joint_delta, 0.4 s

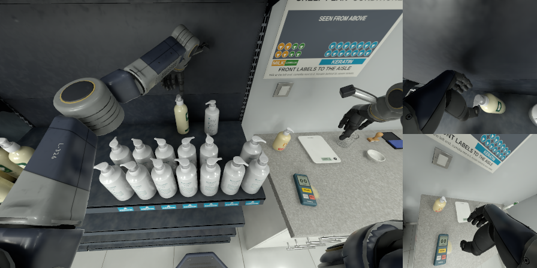R joints 82 76 -59 93 52 -91 34, 462 -523 220, 0 0 -100, 79 -61 0, 49, tips 15 15 124, 21 79 125, 4 79 125, -12 78 121, -28 80 109. L joints -5 101 -87 30 59 -87 68, 712 71 254, -1 0 -100, -82 -57 1, 49, tips 15 -15 124, 21 -79 125, 4 -79 125, -13 -79 122, -28 -80 109. Torso joints 833. Base. Camera 117 -5 595, 69 -4 -73, -5 -100 0

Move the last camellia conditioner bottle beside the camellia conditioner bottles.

R498500500499499500501499t500500500i500500500m500501500r500500500l500500500 L503483499512491511516499t500500500i500500500m500500500r500501500l500500500 B500500500
